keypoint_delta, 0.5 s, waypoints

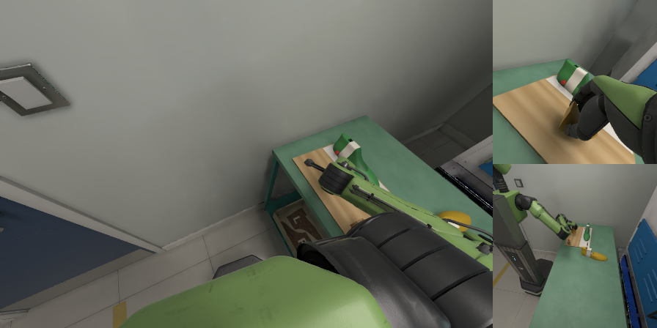R 318 577 344, 8 98 19, 76 -18 63, 32, tips 15 22 124, 24 70 126, 6 70 125, -10 43 56. Base. Camera 650, 0 83 56, 100 0 0

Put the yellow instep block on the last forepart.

R500499500513498509491503491t503526492i498485496m499487495r500500500 B500500490
